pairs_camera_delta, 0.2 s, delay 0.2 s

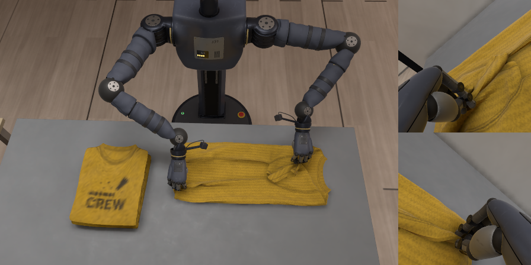R -67 224 1417, 3 65 76, -6 76 -65, 0, tips 15 36 125, 23 51 126, 1 50 127, -13 48 122, -28 49 109. L 406 118 1440, 2 68 73, 6 -73 68, 0, tips 14 -59 116, 24 -43 123, 3 -44 124, -13 -47 121, -27 -49 110. Base. Camera 2179, -4 -48 -88

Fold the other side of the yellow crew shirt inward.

R: position x=+0 y=+1 z=+0 rotation rx=+3.2 ry=+0.0 rz=-0.1 grip=+23 thumb thumb_x=+1 thumb_y=-15 thumb_z=+0 index index_x=-1 index_y=+22 index_z=+0 middle middle_x=+1 middle_y=+20 middle_z=+0 ring ring_x=-1 ring_y=+28 ring_z=+1 little little_x=+0 little_y=+24 little_z=+1 | L: position x=+0 y=-2 z=+0 rotation rx=+1.0 ry=+0.3 rz=-0.2 grip=+22 thumb thumb_x=+0 thumb_y=+39 thumb_z=+8 index index_x=-2 index_y=-29 index_z=+4 middle middle_x=-1 middle_y=-25 middle_z=+3 ring ring_x=-1 ring_y=-24 ring_z=+2 little little_x=-1 little_y=-24 little_z=+1 | base forward=+0 left=+0 turn_left=+0.0
